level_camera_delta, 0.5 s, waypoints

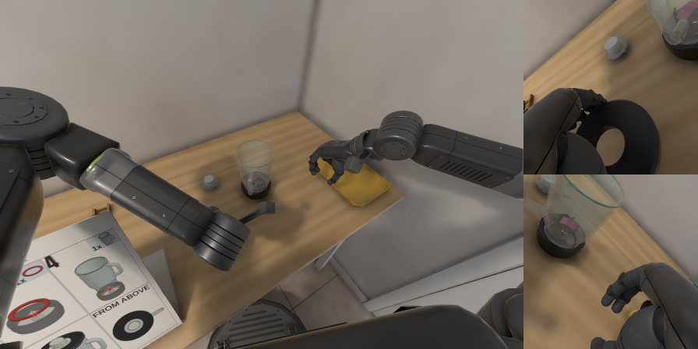R 175 428 368, 0 100 0, -65 0 76, 36, tips 15 21 125, 24 72 126, 6 72 125, -10 40 66, -21 39 60. L -109 493 219, 0 100 0, 57 0 -82, 96, tips 16 15 121, 21 -113 120, 4 -110 123, -13 -106 121, -27 -100 104. Base. Head -10 49. Camera 548, 0 76 65, 100 0 0

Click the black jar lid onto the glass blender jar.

R500501499500500500501t499499500i499500500m500500500l500500500 L515377530500489500499t497490502i500513505m501508501r500503501l499496497 B500500500
